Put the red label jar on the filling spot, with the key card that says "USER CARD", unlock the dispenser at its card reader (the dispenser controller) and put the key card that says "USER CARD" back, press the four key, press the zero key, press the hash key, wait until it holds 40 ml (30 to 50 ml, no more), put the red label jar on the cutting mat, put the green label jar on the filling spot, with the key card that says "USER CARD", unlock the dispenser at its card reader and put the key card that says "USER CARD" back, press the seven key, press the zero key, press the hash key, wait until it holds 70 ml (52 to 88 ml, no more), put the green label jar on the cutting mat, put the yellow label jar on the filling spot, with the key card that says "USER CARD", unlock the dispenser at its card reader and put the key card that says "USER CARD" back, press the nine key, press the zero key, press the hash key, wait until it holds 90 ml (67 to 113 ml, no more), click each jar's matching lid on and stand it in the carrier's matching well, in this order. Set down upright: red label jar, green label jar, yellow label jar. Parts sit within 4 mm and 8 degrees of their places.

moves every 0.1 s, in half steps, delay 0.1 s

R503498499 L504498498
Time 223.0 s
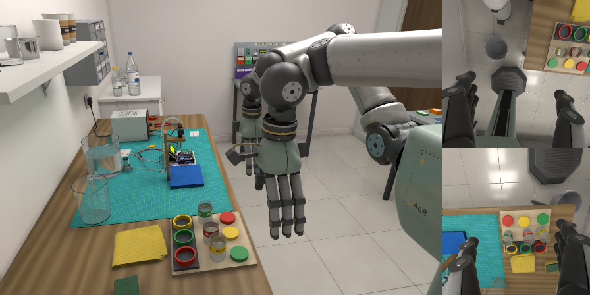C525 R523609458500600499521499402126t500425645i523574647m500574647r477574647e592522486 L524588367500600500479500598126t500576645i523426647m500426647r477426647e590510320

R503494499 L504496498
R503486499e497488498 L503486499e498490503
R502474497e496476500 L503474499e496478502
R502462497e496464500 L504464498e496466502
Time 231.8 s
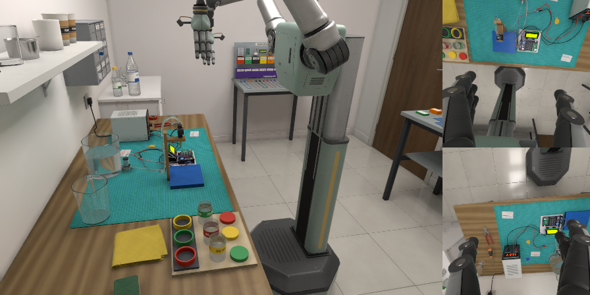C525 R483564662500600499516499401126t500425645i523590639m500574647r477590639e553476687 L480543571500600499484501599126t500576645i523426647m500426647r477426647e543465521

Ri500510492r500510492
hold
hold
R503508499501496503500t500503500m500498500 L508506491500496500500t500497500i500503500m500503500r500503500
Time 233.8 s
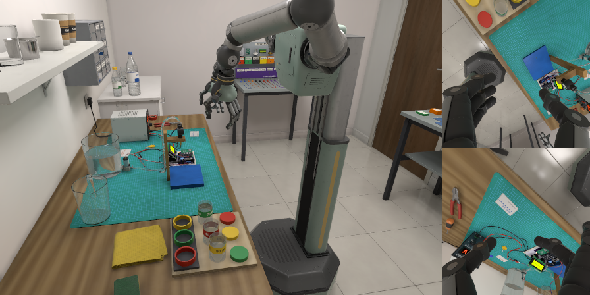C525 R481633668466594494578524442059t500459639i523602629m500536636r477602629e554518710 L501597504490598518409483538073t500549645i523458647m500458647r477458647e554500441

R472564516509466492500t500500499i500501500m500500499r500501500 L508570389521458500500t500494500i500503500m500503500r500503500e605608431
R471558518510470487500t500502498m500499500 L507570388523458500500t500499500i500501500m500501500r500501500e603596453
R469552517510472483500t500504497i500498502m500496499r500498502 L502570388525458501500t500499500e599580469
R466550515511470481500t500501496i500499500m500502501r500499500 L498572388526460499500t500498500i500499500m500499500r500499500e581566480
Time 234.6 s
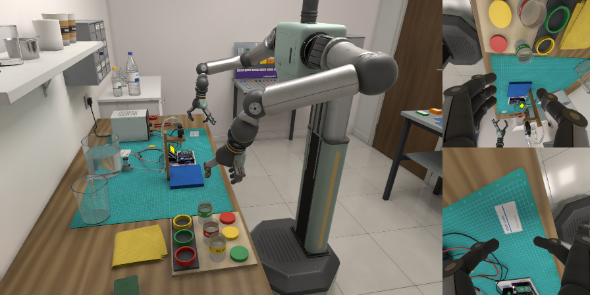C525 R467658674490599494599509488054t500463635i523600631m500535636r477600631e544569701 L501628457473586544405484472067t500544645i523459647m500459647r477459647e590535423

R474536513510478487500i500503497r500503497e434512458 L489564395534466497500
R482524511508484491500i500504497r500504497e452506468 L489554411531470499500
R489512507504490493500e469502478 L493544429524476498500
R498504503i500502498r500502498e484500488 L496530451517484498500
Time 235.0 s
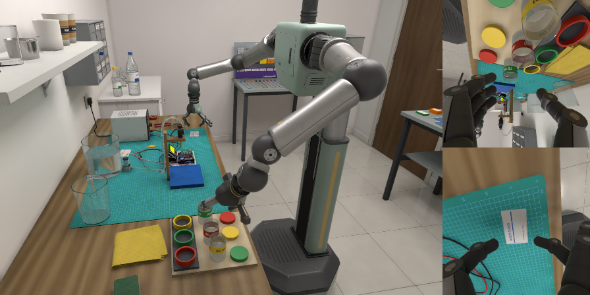C525 R461665676500600500600500504055t500463635i523602630m500536636r477602630e529571692 L499642434462573557415497447067t500544645i523459647m500459647r477459647e583540424

L497516473509490501500
L502506489
L501500498500498500500
hold
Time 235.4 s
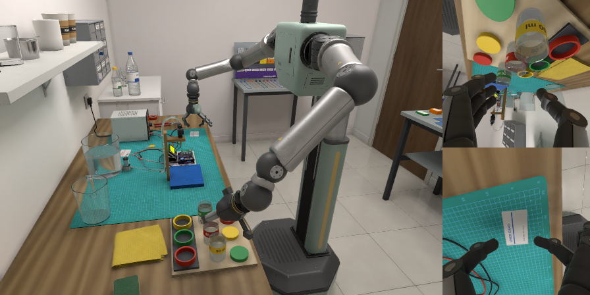C525 R461665676500600500600500505055t500463635i523603629m500536636r477603629e529571692 L499644430460571558418500443067t500544645i523459647m500459647r477459647e581542424

hold
hold
hold
L503496502
R502498504 L503494502
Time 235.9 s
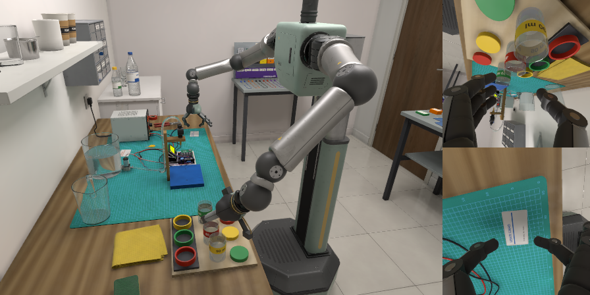C525 R461665676500600500600500504055t500463635i523603629m500536636r477603629e529571692 L498644430460571558418500443067t500544645i523459647m500459647r477459647e581542425

hold
hold
hold
R503510499 L502506504
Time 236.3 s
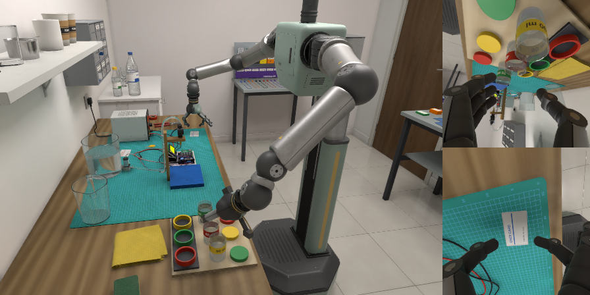C525 R461665676500600500600500504055t500463635i523603629m500536636r477603629e529571692 L498644430460571558418500443067t500544645i523459647m500459647r477459647e581542424

R504522498 L500516507
R505538496502498501500 L500532512
R502548497 L498546515
R502544497 L496550519
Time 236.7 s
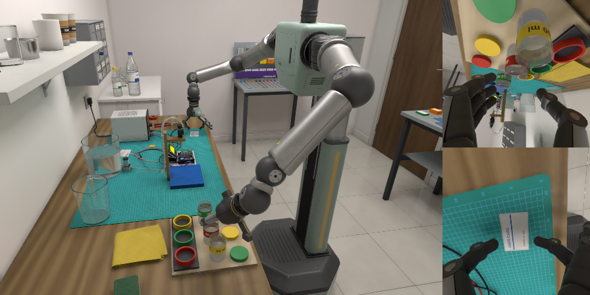C525 R462671676500600500600500505055t500463635i523603629m500536636r477603629e529573691 L498649432460571558418500443067t500544645i523459647m500459647r477459647e580543425

R501532498 L492548518
R503522499 L492546518
R504516500t500502497m500499497 L493542517t500498500i500502500m500502500r500502500
R504518500t500504495m500495495 L494532515t500495500i500505500m500505500r500505500
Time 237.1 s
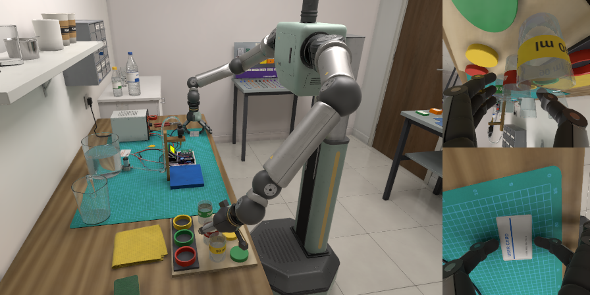C525 R461677675499600500600501505055t500463634i523603629m500536635r477603629e528576688 L496660435460571558418500443067t500544645i523459647m500459647r477459647e574550427

Rm500494496 L494520510t500492500i500509500m500509500r500509500
Rt500504498m500494498 L496508507t500489500i500511500m500511500r500511500
Rm500495500 Lt500488500i500511500m500511500r500511500
Rt500502501m500495501 Lt500498500i500501500m500501500r500501500
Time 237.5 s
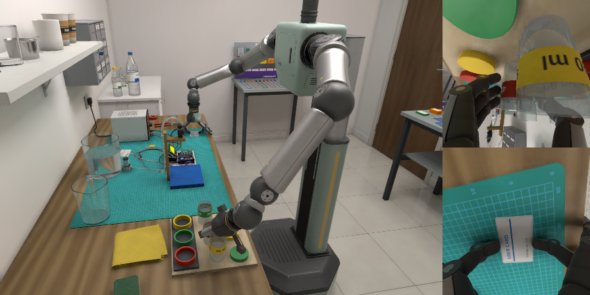C525 R461679675500600500600500505046t500467628i523603629m500531630r477603629e528577687 L495664437460571558418500443050t500536645i523468647m500468647r477468647e571554428

Rt500499503m500498500 Lt500496499i500501500m500502500r500501500
Rt500503502i500496503m500495499r500496503 L502496501t500492498i500502499m500505499r500502499
R503498502t500506501i500494505m500491497r500494505 L501486503t500490498i500504499m500507499
R503488502i500494505m500490497r500494505 L500472504t500489498i500506499m500510498r500506499
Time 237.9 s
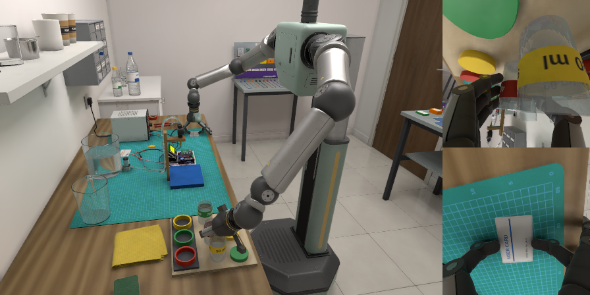C525 R461678675499600500600500505046t500466630i523600632m500530630r477600632e528577688 L495663437460571558418500443048t500532645i523471646m500467647r477471646e572553428

R503470502t500507498i500494505m500489496r500494505 L499450509m500511498
R502452497i500494505m500489497r500494505 L500430512
R501446482500502500500t500508496i500493505r500493505 L500414516m500511498
R499454462500506500500i500493504r500493504 L499414522502498501500
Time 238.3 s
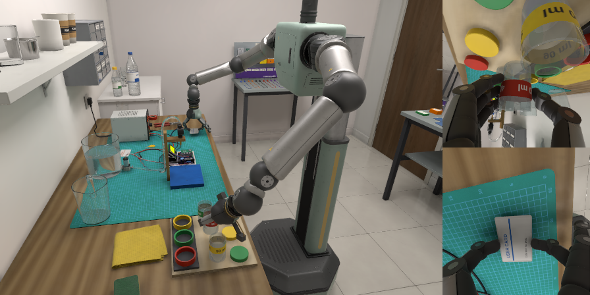C525 R461671674500600501600500505045t500466631i523594636m500529630r477594636e529574690 L495652439460571557418500443047t500532645i523472646m500468647r477473646e576547426

R494468443498510499500i500493504r500493504e477488491 L491432543502490501500
R493482429498510499500i500493504r500493504e468488484 L488460565500484500500
R493488424500512500500i500493504r500493504e465486480 L483482585500478500500
R492490422500512500500i500493504r500493504e464490475 L480494599502474501500
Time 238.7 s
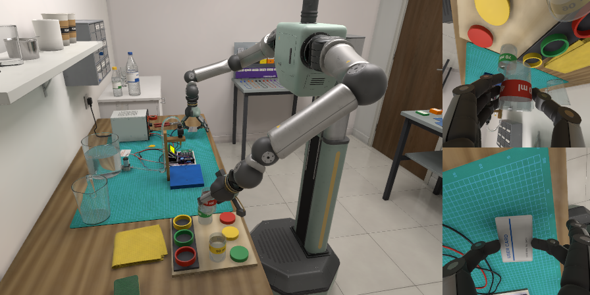C525 R460665662500600500600500498046t500467630i523585642m500530631r477585642e526572689 L492640450454571554423499436047t500532645i523472646m500468647r477473646e586541424

R494490423498512499500e460488473 L480498606502472501500
R494488423498512499500e461486471 L480496606500472500500
R493488424500510500500e461486468 L480498606500472500500
R494490430500510500500e462488466 L479502604502472501500
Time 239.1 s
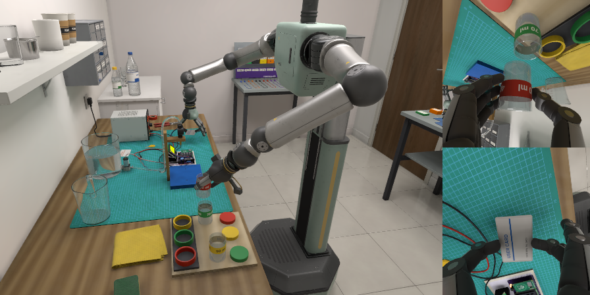C525 R458663645500600500599500489046t500467630i523580645m500530631r477580645e518569684 L487640472444571543438500421047t500532645i523472646m500468647r477473646e586542424

R494492446500508500500e468484472 L479508604502472501500
R497494466500506500500e476482482 L479510604500472500500
R500496484 L481516605500474500500
L480520602500474500500
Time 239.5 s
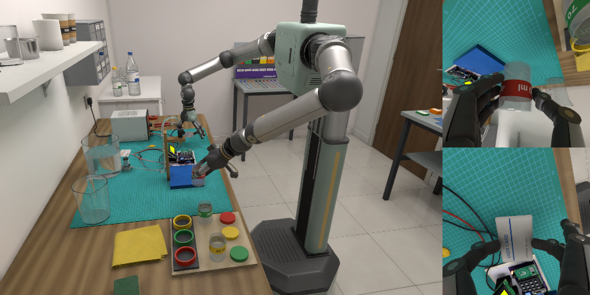C525 R457662634500600501599500484046t500467630i523579645m500530631r477579645e511565678 L481642494437571531456500410047t500532645i523472646m500468647r477473646e574546426

L480524602500474500500
L480530599500474500500
L481536597500474500500e403560571
L482536596502476501500e410558580
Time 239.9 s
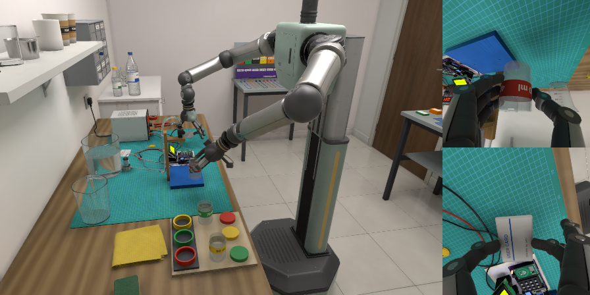C525 R457662634500600500599500484046t500467630i523579645m500530631r477579645e511565678 L476649515432571519474500403047t500532645i523472646m500468647r477473646e555557436

L482532587500478500500e429558579
R503498499 L486526573500482500500
L493518552500488500500
L496512530500492500500
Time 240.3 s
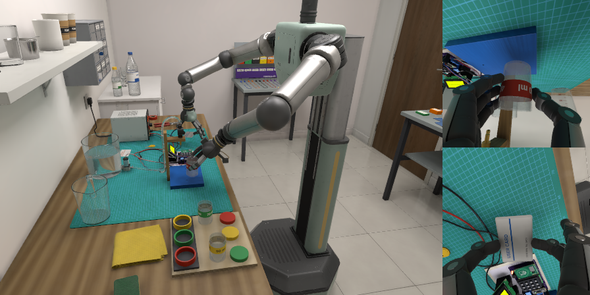C525 R457662635500600500599500484046t500467630i523579645m500530631r477579645e511565678 L472655533430571508488500401047t500532645i523472646m500468647r477473646e539569452

hold
L502500501
hold
hold
hold
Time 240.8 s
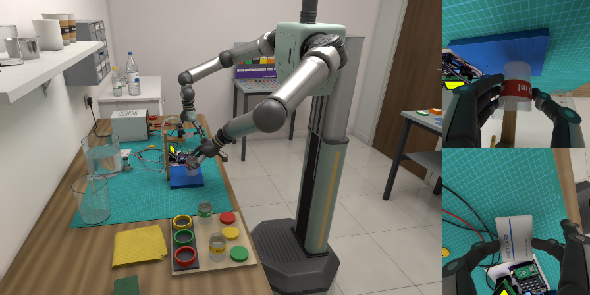C525 R457662634500600500599500484046t500467630i523579645m500530631r477579645e511565678 L472657535430571507491500400047t500532645i523472646m500468647r477473646e537573456

hold
L502500497
R502496497
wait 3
L494500506
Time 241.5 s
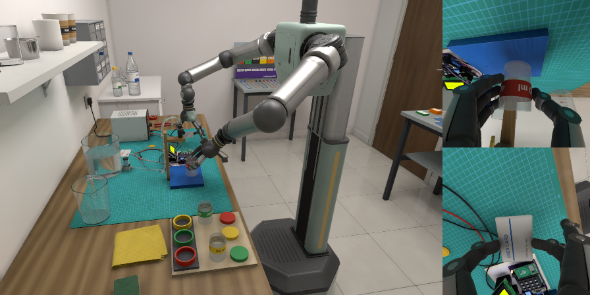C525 R457662634500600500599500484046t500467630i523579645m500530631r477579645e511565678 L472657535430571507491500400047t500532645i523472646m500468647r477473646e537573456

L483504513
L468508528500500496500
L456512537501498494500
L456514537501498494500
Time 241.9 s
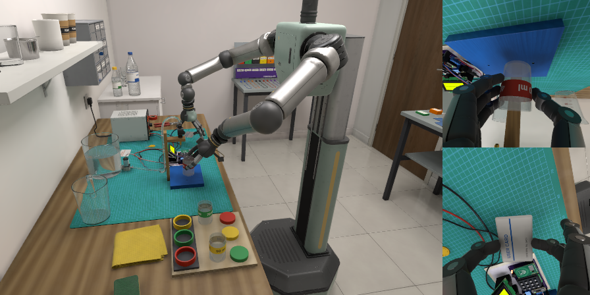C525 R457661634500600500599500484046t500467630i523579645m500530631r477579645e511565678 L466658539431572507491500400047t500532645i523472646m500468647r477473646e535575459

L464514530500500496500
L481512517
L495514504t500492499i500503500m500508499r500502500
L501510498t500497500i500501500m500503500r500501500
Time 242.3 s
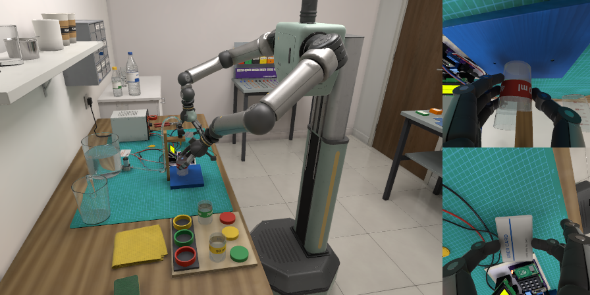C525 R457662634500600500599500484046t500467630i523579645m500530631r477579645e511565678 L459662544433574506491501400047t500532645i523472646m500468647r477473646e532579467

Lt500501500i500499500m500499500r500499500
hold
Lt500501500i500499500m500499500r500499500
Lt500501500i500499500m500499500r500499500
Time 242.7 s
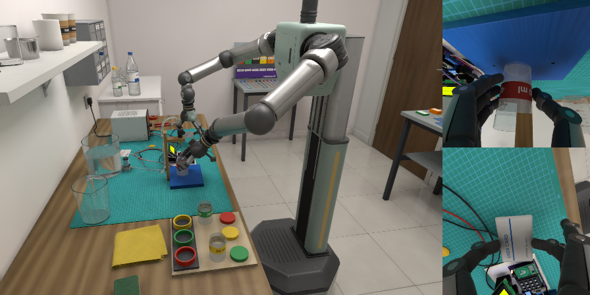C525 R457662634500600500599500484046t500467630i523579645m500530631r477579645e511565678 L459663544433574506491501400050t500534645i523471646m500466647r477471646e532580468

Lt500503500i500497500m500497500r500497500
Lt500504500i500496500m500496500r500496500
Lt500503500i500496500m500498500r500496500
R503498499 Lt500501500i500496500r500496500
Rt500508496i500499500m500489497r500499500 Lm500501500r500497500
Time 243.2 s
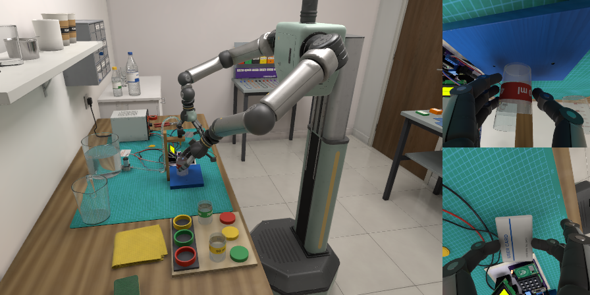C525 R457662634500600500599500484046t500467630i523579645m500530631r477579645e511565678 L459663544433574506491501400056t500537645i523467646m500463647r477468646e532580468

hold
hold
L513494498t500503500i500496500m500498499r500496500
R502498497 L528490495t500507500i500493500m500494499r500492500e502492489
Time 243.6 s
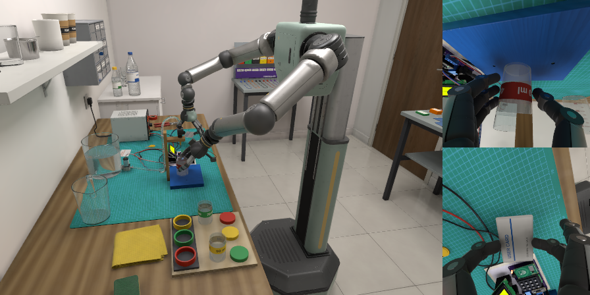C525 R457662634500600500599500484046t500468629i523578645m500531632r477578645e511565678 L459663544433574506491501400055t500537645i523465646m500464647r477465646e532580468

R502498489 L552484493501500503500t500507500i500493500m500493500r500492500
R500500477 L571478493500500504500i500495500m500495500
R498504455 L581476491499500506500
R498506436e469500457 L577476491499500506500
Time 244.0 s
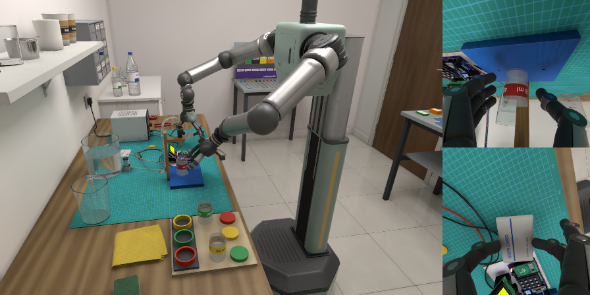C525 R457662631500600500599500484046t500468629i523578645m500531632r477578645e510565677 L471659544432573506491500400068t500543645i523458646m500458647r477458646e534578463

R493510420e465500445 L560484493500500504500
R492512414 L535490495
R494518423 L517496498
R495520437499500502500
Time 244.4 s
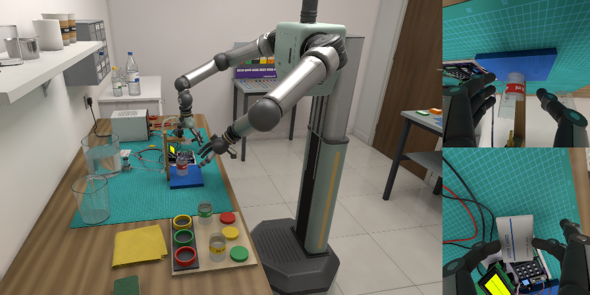C525 R455665612500600501599500484046t500468629i523578645m500531632r477578645e502568663 L482656542430571506491500400069t500544645i523458646m500457647r477457646e534573460

R499516458
R501510475
R503504488
hold
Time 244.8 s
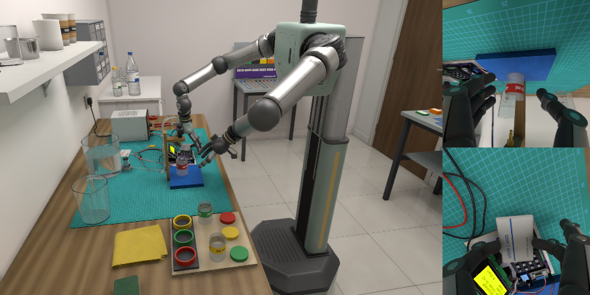C525 R455668606500600500599500484046t500468629i523578645m500531632r477578645e501570657 L482656542430571506491500400069t500544645i523458646m500457647r477457646e534573460

hold
hold
R501494510 L503498499
R503490523
R505486544
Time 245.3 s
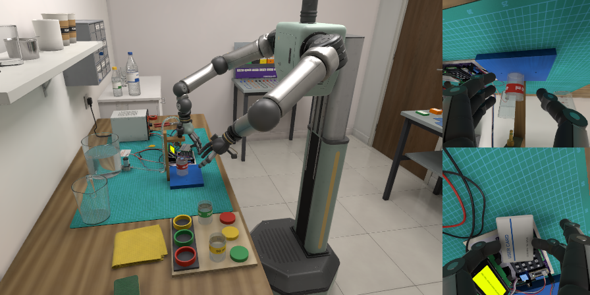C525 R455668607500600500599500484046t500468629i523578645m500531632r477578645e502569659 L482656542430571506491500400069t500544645i523458646m500457647r477457646e534573460

R509484565500498500500
R511490585500494500500t500506498i500499500m500487495r500499500
R512498595500492500500
R513504602500490500500
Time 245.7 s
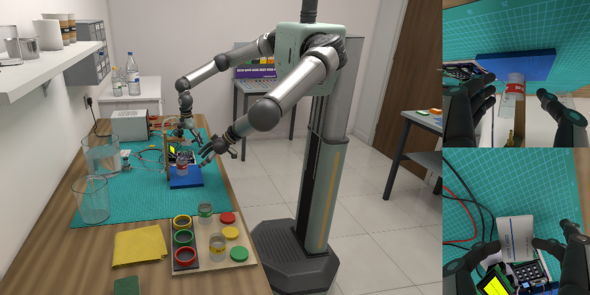C525 R456666619500600500599500486046t500468629i523578645m500531632r477578645e505567668 L482656542430571506491500400069t500544645i523458646m500457647r477457646e534573460

R514504600500490500500
R514504603500490500500
R512506599500490500500
R512506599500490500500
